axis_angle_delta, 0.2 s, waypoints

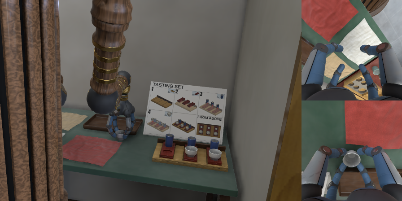R 646 -4 36, 0 0 -100, 55 83 0, 54, tips 0 -37 179, 37 0 179, 0 37 179, -38 0 179. L 449 302 199, 0 -1 -100, -98 -18 0, 79, tips 0 50 179, 49 0 179, 0 -49 179, -49 0 179. Base. Camera -587 -576 617, 91 31 -28, 34 -94 6

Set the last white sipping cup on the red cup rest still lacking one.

right position: 0.0 0.0 0.0; rotation: -0.21 0.33 -0.92 0.5; gripper: 3.2; thumb: 0.0 1.3 0.0; index: -1.3 0.0 0.0; middle: 0.0 -1.3 0.0; ring: 1.2 0.0 0.0
left position: 0.0 0.0 0.0; rotation: 1.00 -0.02 0.01 0.1; gripper: 7.9; thumb: 0.0 0.0 0.0; index: 0.0 0.0 0.0; middle: 0.0 0.0 0.0; ring: 0.0 0.0 0.0
